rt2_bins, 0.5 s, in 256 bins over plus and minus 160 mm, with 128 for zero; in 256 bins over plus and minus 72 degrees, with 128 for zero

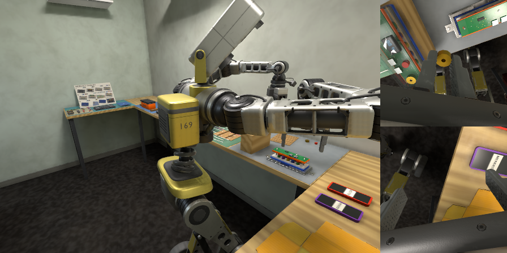R 327 -228 191, 0 -1 -100, 65 -76 0, 110. L 460 30 245, 0 1 -100, -38 -92 0, 19. Base. Camera -287 -638 498, 37 87 -33, 92 -40 -4

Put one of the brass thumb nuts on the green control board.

0 128 128 128 128 128 128 0 119 91 49 128 128 136 255 128 128 128
